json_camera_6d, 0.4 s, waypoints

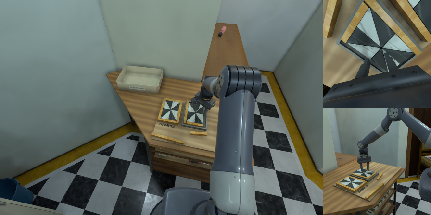R 244 21 908, 0 65 76, -71 -54 46, 44. Base. Camera 750, 0 -65 -76
{"arm": {"position": [0.244, 0.021, 0.908], "rotation": [-0.708, 0.537, -0.459, -0.707, -0.539, 0.458], "gripper": 0.044}, "base": [0.000, 0.000, 0.000]}

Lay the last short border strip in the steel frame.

{"arm": {"position": [0.244, 0.015, 0.900], "rotation": [-0.695, 0.546, -0.468, -0.719, -0.529, 0.451], "gripper": 0.030}, "base": [0.000, 0.000, 0.000]}
